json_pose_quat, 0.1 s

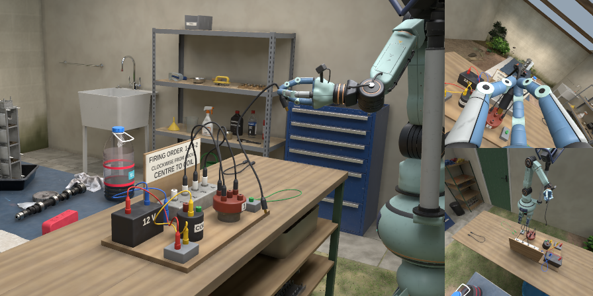R 356 339 1324, 98 18 -2, 18 -98 6, 0, tips 0 -14 148, 4 1 148, -5 2 149. Base. Camera -195 1677 1491, 48 -85 -24, -87 -50 3
{"arm": {"position": [0.356, 0.339, 1.324], "rotation": [0.040, -0.710, -0.085, -0.698], "gripper": 0.000, "thumb": [0.000, -0.014, 0.148], "index": [0.004, 0.001, 0.148], "middle": [-0.005, 0.002, 0.149]}, "base": [0.000, 0.000, 0.000]}

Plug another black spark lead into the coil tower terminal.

{"arm": {"position": [0.354, 0.342, 1.323], "rotation": [0.039, -0.710, -0.086, -0.698], "gripper": 0.023, "thumb": [0.000, 0.007, 0.136], "index": [-0.022, -0.013, 0.128], "middle": [0.022, -0.013, 0.128]}, "base": [0.000, 0.018, 0.000]}
